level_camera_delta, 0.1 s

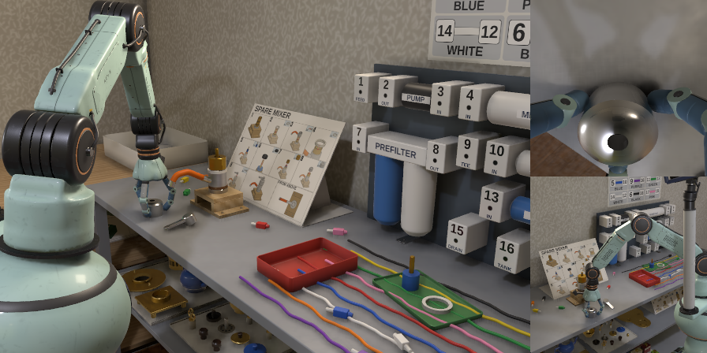R -326 528 1456, 0 100 2, 78 1 -63, 56, tips 0 -36 146, 31 18 146, -31 17 145. Base. Camera 547, 0 29 96, 100 1 0

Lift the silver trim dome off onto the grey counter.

R500501500500500500506t500496500i502501500m497502500 B500500500
